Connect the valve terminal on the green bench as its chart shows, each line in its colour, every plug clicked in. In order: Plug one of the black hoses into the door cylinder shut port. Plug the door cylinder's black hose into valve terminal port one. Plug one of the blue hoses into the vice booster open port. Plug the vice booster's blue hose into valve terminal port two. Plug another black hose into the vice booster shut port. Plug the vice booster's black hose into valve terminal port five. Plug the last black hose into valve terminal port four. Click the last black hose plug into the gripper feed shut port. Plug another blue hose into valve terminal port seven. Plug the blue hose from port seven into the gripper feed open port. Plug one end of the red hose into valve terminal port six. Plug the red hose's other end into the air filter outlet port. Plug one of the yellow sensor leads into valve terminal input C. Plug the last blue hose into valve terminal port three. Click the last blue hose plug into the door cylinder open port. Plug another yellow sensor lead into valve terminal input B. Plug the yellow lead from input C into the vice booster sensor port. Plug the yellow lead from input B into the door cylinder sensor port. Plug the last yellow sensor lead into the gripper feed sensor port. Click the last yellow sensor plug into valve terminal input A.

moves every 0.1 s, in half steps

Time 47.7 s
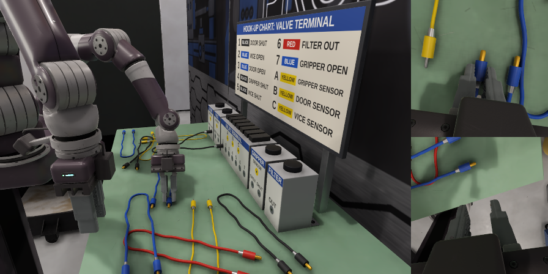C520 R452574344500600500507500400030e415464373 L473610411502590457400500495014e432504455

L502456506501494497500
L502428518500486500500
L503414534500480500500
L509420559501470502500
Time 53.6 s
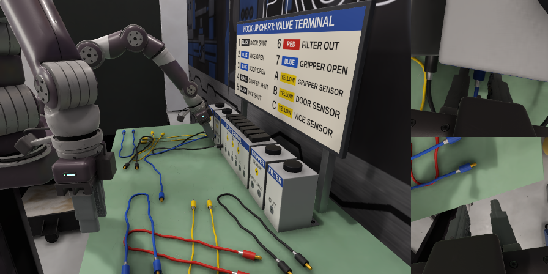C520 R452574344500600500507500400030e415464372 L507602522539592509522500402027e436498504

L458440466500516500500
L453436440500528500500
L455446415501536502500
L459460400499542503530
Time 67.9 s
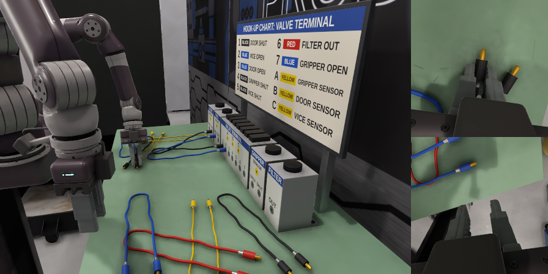C520 R451574344500600500507500400030e415464372 L437610470510591460403500475015e409492490

L502454499499496498500
L508422504500490500500
L517406510500482500500
L531404520500474500500
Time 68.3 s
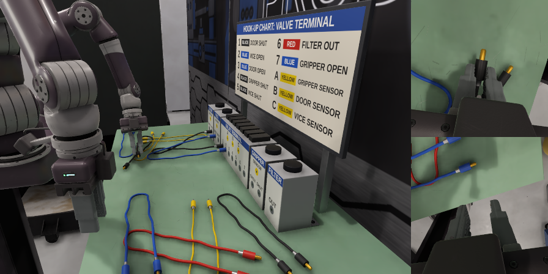C520 R452574344500600500507500400030e415464372 L439596471514591461405501468015e402480489

L545408528500466500500
L557414534500460500500
L566420540500454500500
L575432546500448500500
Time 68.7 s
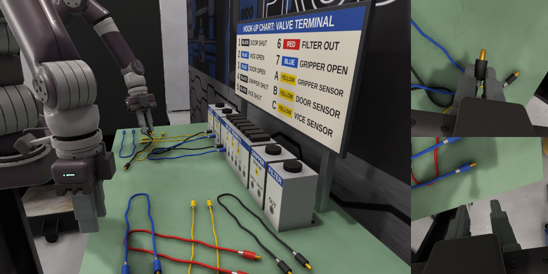C520 R452574344500600500507500400030e415464372 L449580476523591466415501447015e396469489

L582444553500444500500
L590464558499438498500
L592484561501434497500
L592506561501434497500
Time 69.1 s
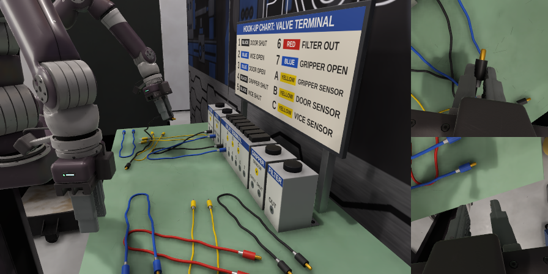C520 R452574344500600500507500400030e415464372 L469570489535591479450500413015e401467491

L590524558501436497500
L582544553502440499500
L574558549501446497500
L566570545502452496500
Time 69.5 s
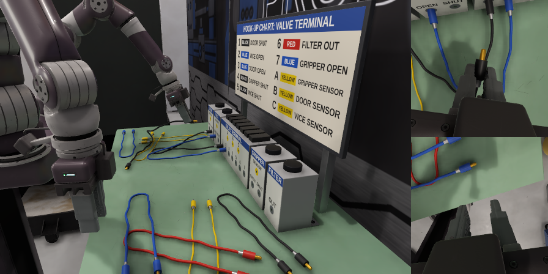C520 R452574344500600500507500400030e415464372 L486579501540592496491500400015e417475494

L561576541502458496500
L558580533501464497500
L552580528499472498500
L539566519501482497500
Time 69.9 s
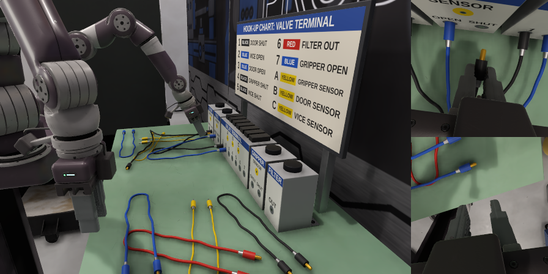C520 R452574344500600500507500400030e415464373 L499596508539592507518500402015e432490496

L527548511501490497500
L511524505
hold
hold
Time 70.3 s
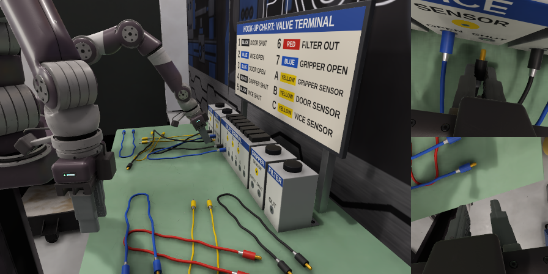C520 R452574344500600500507500400030e415464372 L503603509540591509522500403015e436496497

hold
hold
L506498501501500504500
L513496501498500508500
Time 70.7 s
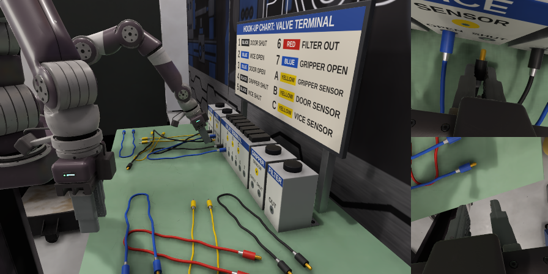C520 R452574344500600500507500400030e415464372 L503603509539592509522501402015e436496497

L516496502
L515496504
L512498504
L512498504
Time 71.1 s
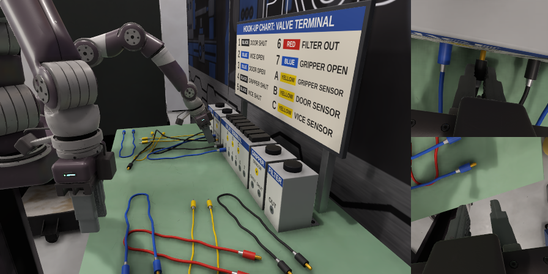C520 R452574344500600500507500400030e415464372 L506602510536593508522500402015e438499497

hold
L504498502
hold
hold
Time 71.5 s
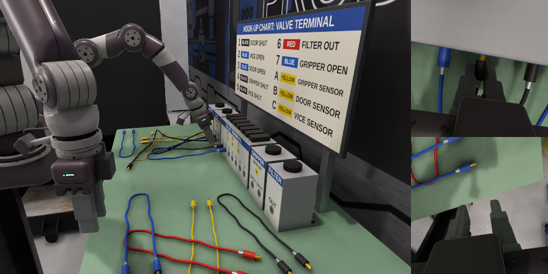C520 R452574344500600500507500400030e415464372 L507602510536593508522500402015e438499497

hold
L509498503
L518498505
L521498505
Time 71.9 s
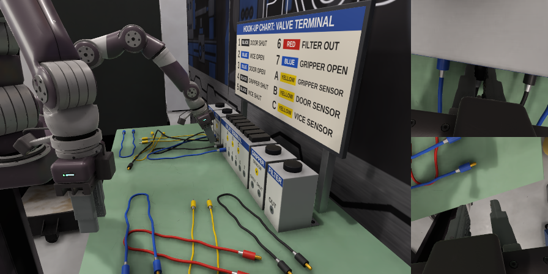C520 R451574344500600500507500400030e415464372 L508602510535593508522500402015e439500497

L521498505
hold
L512498504
hold
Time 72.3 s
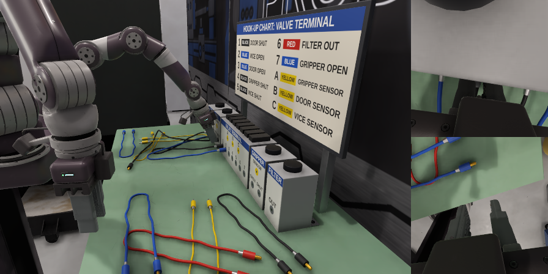C520 R451574344500600500507500400030e415464372 L509602510535593508522500402015e439501497

hold
L503498501
L494498499
hold
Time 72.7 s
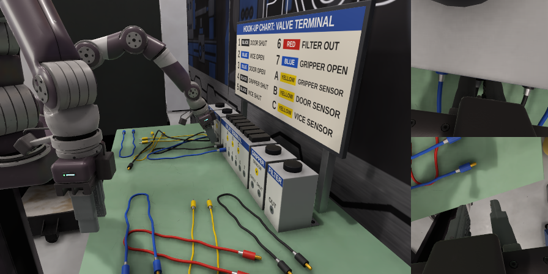C520 R452574344500600500507500400030e415464372 L509603510536593508522500402015e439501497

L497496499500500500514
L500496500500500500512
hold
hold
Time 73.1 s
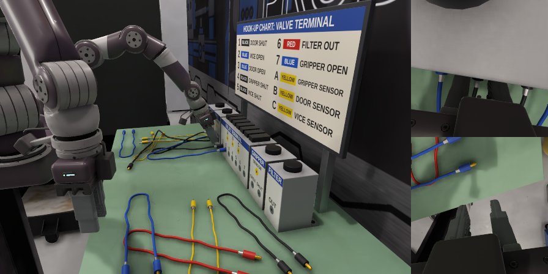C520 R452574344500600500507500400030e415464372 L510602510536593508522500402027e439500497

hold
hold
L483478497500502500503
L468456492500508500500
L447438485500522500500
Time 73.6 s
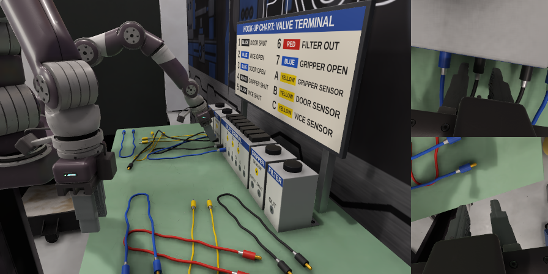C520 R452574344500600500507500400030e415464372 L508600510536593508521500402030e436496497

L427434477501538502500
L411442468501554502500
L405456463501564502530
L402470462498570501500
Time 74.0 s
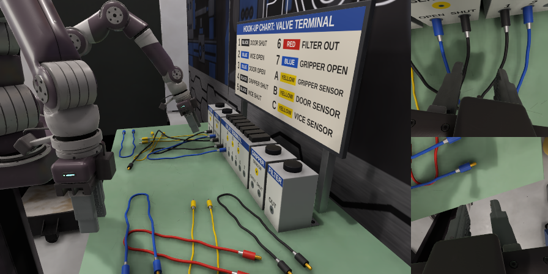C520 R452574344500600500507500400030e415464372 L490586503537593495484501401058e423481496

L401480460499570503500
L400488459499570503500
L398494460499570503500
L398500460497572502500e465484502
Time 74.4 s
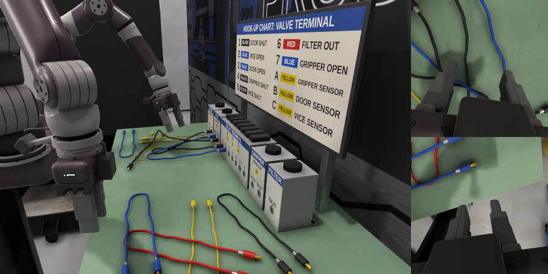C520 R452574344500600500507500400030e415464372 L470583494531593478438502421060e411475496

L398506460497572502500e472488502
L399514462498572501500e480494499
L398522463499570503500
L398530463499570503500
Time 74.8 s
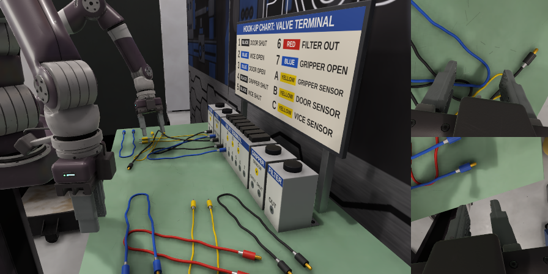C520 R452574344500600500507500400030e415464373 L449586486516592465408501462060e406473496

L399536464498568504500
L419532473497556502500
L443522483498540501500
L470510491500520500500
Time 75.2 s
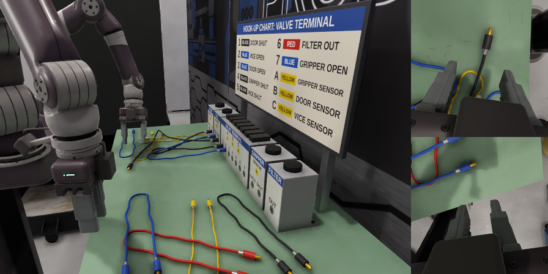C520 R452574344500600500507500400030e415464373 L433593480500592461400501501060e406476495

hold
L497500499
hold
hold
hold
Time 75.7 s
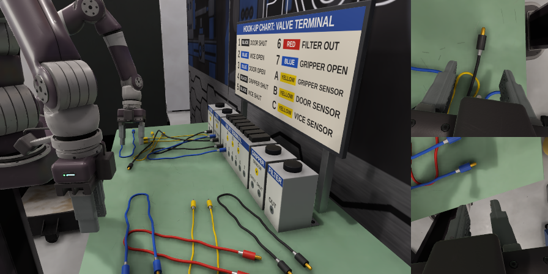C520 R452574344500600500507500400030e415464373 L431593480499592461400501504060e406476495

L499510491500500500470
L500524478498500501500
L501536466498498501500
L502544460497496499500
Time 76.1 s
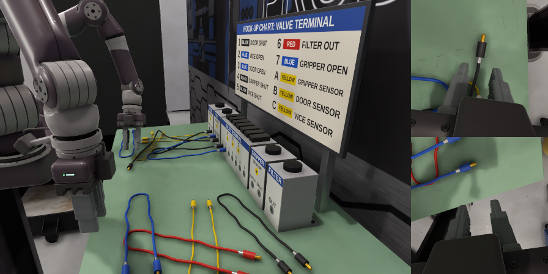C520 R452574344500600500507500400030e415464373 L432598475498592461400500503030e409480493

L501554466
L500556476496498498500
Re500498500 L499544488e508544497
Re502498499 L498528497497500499500e498530501
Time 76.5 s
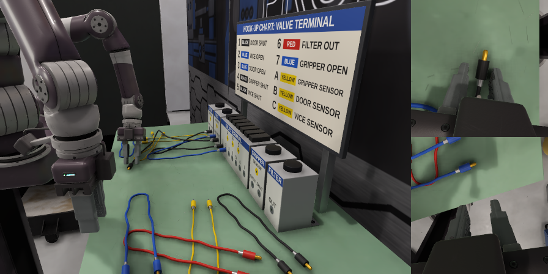C520 R452574344500600500507500400030e415464372 L432608470499591459400500502030e414490491

L498514501e498518501
Re500500500 L498508501e496510501
L498510501
hold
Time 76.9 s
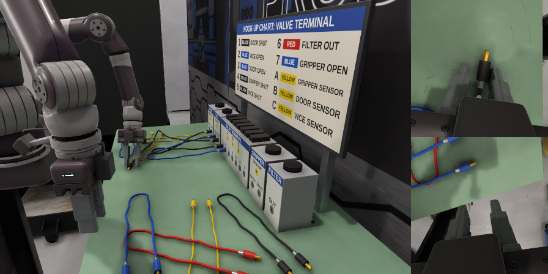C520 R451574344500600500507500400030e416464372 L432610470499591458400500502029e413491491

hold
L496508501
L494506499500500500470
hold
hold
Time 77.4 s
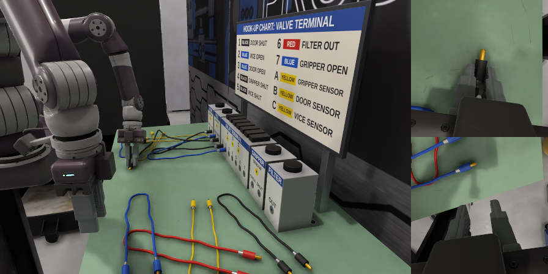C520 R452574344500600500507500400030e416464372 L432610470499591458400500502015e413491491

hold
L494502499502498499500
L496484501509496499500
L499458503517494500500
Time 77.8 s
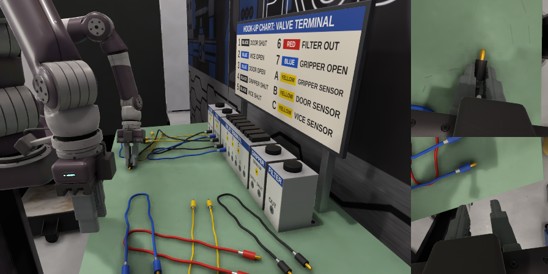C520 R452574344500600500507500400030e415464372 L432609470500592461400501501015e411490490

L512430504524488500500
L526416499527478501500
L549420491521464503500
L571434484514452503500
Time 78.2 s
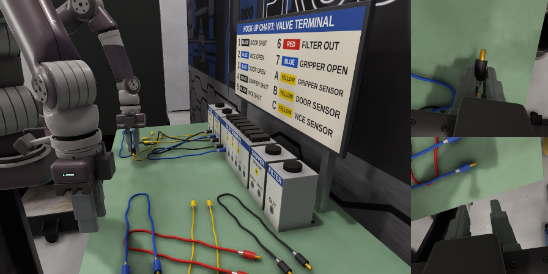C520 R451574344500600500507500400030e415464372 L437593469504597478401501485015e407474483

L586448481508444502500
L594458478504440499500
L597466476502438499500
L597476476500438500500
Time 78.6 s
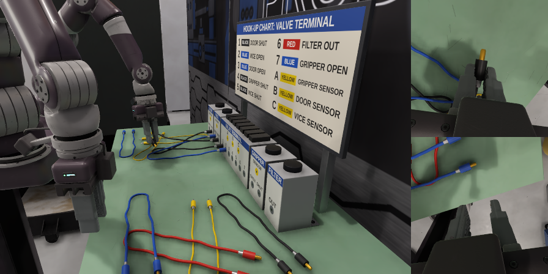C520 R452574344500600500507500400030e415464372 L456584465510599486416500445015e411470478

L600486476499436498500
L600494476498436497500
L599500475498436494500
L599506475496436491500
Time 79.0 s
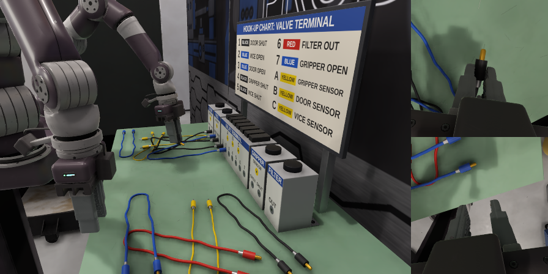C520 R452574344500600500507500400030e415464372 L477583459515599492450500414015e421477474

L600514476494436484500
L598524477493438478500
L596532479495442475500
L591538482497446473500
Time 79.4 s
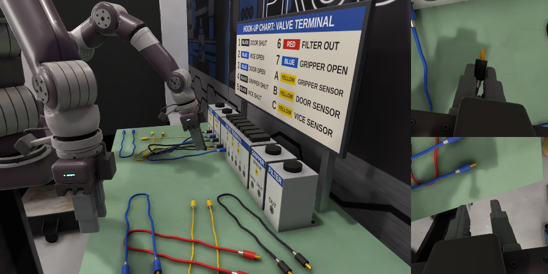C520 R452574344500600500507500400030e415464372 L499588454529596499493501400015e430488469

L583550487498454475500
L573560497499462481500
L553556503501476487500
L531542506501488494500
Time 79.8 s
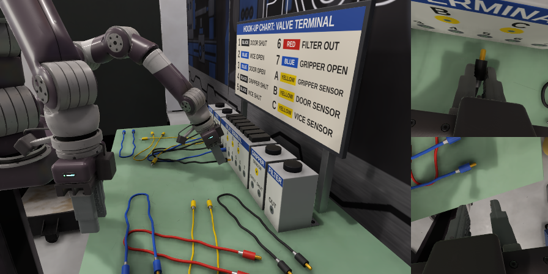C520 R452574344500600500507500400030e415464373 L514600453539591509521501402015e439504464

L512522507
hold
L498498501499500498500
hold
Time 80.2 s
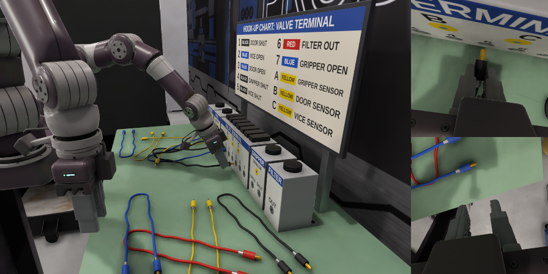C520 R452574344500600500507500400030e415464373 L516603454540591510522500403015e440507464

hold
L496494501499500503500
L494490499499500506500
L497492499
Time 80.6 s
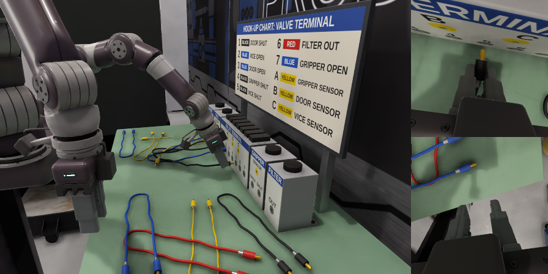C520 R452574344500600500507500400030e415464372 L516602453539592509522500403015e440507464

L501496502
L508498504
L512498504
L512498504
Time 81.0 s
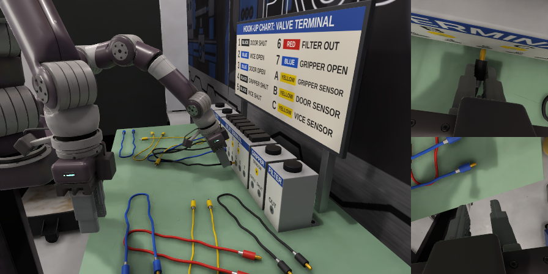C520 R452574344500600500507500400030e415464372 L517602454538592509522501402015e441508464

L512498504
hold
L504496502
hold
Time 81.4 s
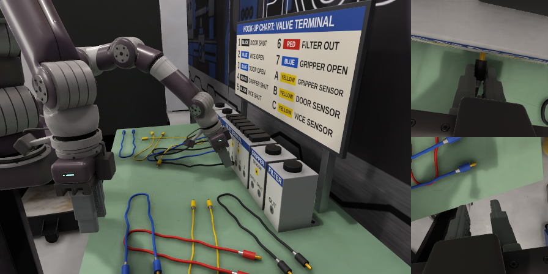C520 R452574344500600500507500400030e415464372 L519602454537592509522501403015e442510464

hold
L511498505
L519498507
L519498507
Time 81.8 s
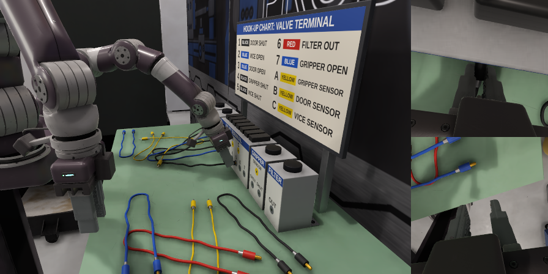C520 R451574344500600500507500400030e415464372 L520602454537593509522501402015e442511465

L519498507
L516498506
hold
hold
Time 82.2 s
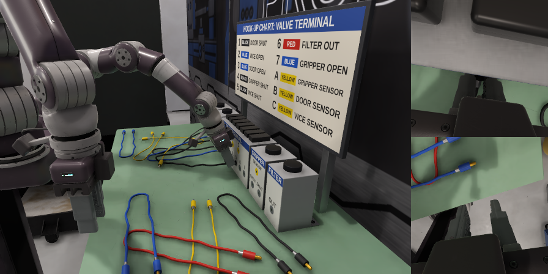C520 R451574344500600500507500400030e415464372 L521602454537593509522501402015e443513465

L502498503
L494498502
hold
L497496502500498500514
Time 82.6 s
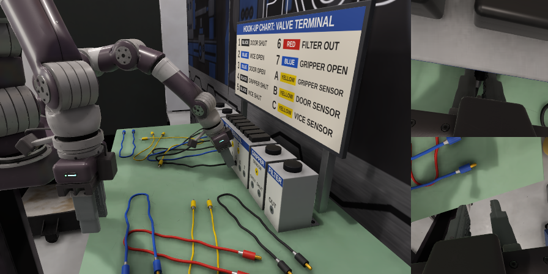C520 R452574344500600500507500400030e415464373 L521603454538592509522500402015e442511465

L497496502500498500512
L497498502500500500500
hold
L498498501
hold
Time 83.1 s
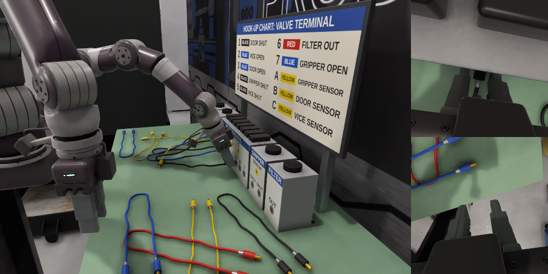C520 R452574344500600500507500400030e415464372 L521603455538592509522500403027e442511465

hold
R519502507501510497500 L484478498500500500503
R545508513500520493500 L467456498499498503500
R570516518499530488500 L449440510
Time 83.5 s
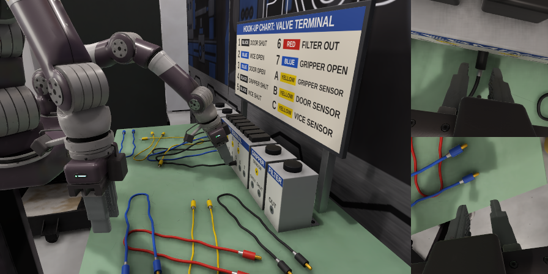C520 R458575346503600500497500400030e418465372 L517597454537592509523500403030e440506465

R586520524498536487500 L431436527499498506500
R594518526498540487500 L419444547498496508500
R597516526497542485500 L414456562498496508500
R599514525496542483500 L417462570498496508500
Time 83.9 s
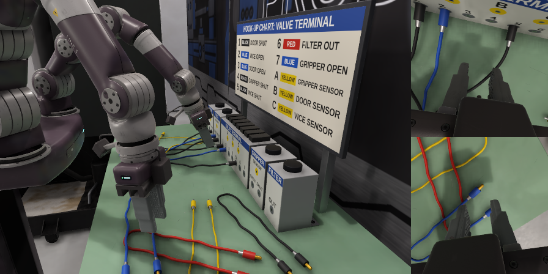C520 R479580351511599496468500405030e428470373 L501586464534594509525500403030e431488470

R598512523494542484500 L417464570498496511500
R598512523494540484500 L415468571498496511500
R598512523494540484500 L415470571499496510500
R597512522493542486500 L414476572499496510500
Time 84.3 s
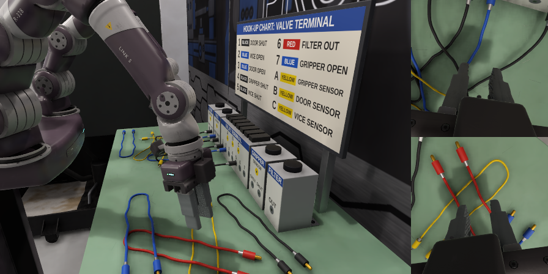C520 R499583355518598487442500419030e440477376 L484579479528596508527500404030e420476478

R595516523491542487500 L413482575498494511500
R595520523489540488500 L413488575497494509500
R592524522489540488500 L413494575498496508500
R590528519488540489500 L413498575499496510500
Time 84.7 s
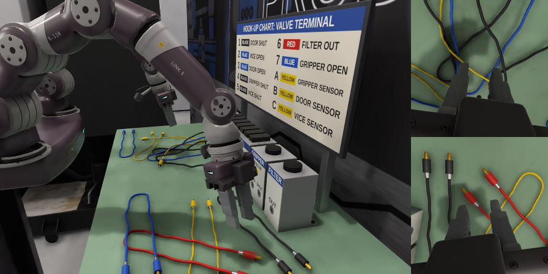C520 R519588360519595475420500440030e453488382 L466577494522597507530500405030e409469486

R584532518489538491500 L410498575499496510500
R568526515490530492500 L412498574499496510500
R547518512493520493500 L412500574499494510500
R523506506497510495500 L410500575498494511500
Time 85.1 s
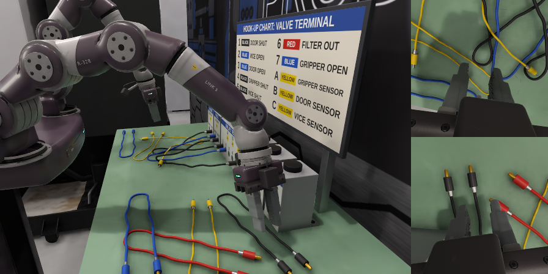C520 R532593363516593466410500456030e463503386 L451577508517598506533500406030e400465493

R507500503498504497500 L410498575498496511500
L410496575499496510500
L412496574499496510500
L413496575499496510500
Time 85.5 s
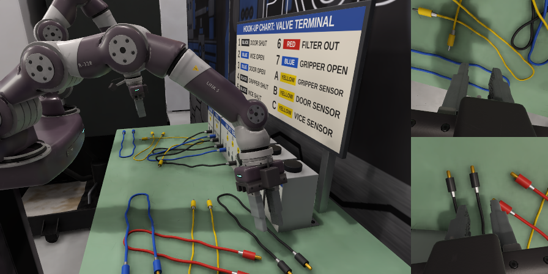C520 R533593363517592465409500458030e463504387 L431577525511599503536499407030e392463499

L413494575499494510500
L412490574499494510500
R497498499 L411490572498496511500
L412490574498496511500
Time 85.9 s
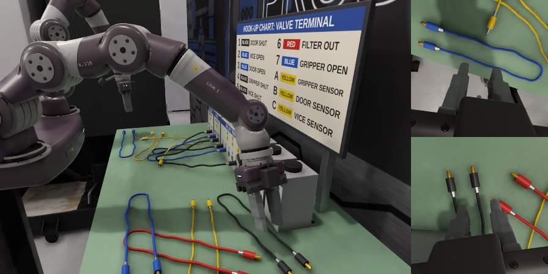C520 R533593363517592465409500458030e463504387 L413575540505600501539499408030e385462505

L417492570499496510500
L433492557500496507500
L449494539500498507500
L473496521
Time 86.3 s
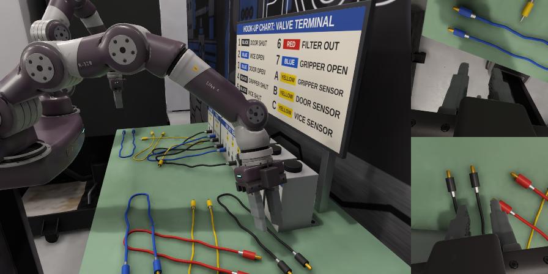C520 R533593363517592465409500457030e463504387 L401574551501600500541500409030e381463510

L490498507
hold
L497498499
hold
hold
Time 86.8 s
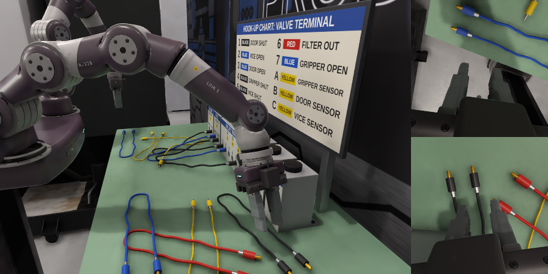C520 R533593363517592465409500457030e463504387 L401574551500600501541500409030e381463510

R507502486
R518508469500498500500
R524528460497498499500
R522546461
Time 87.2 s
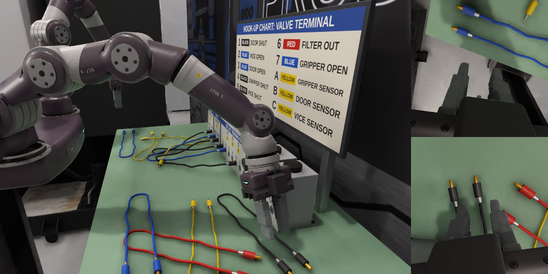C520 R535595359517592465410500457030e466510384 L400574551500600501541500409030e381463510

R514562471499498498500
R505568487499498498500
R501552497
R498530501
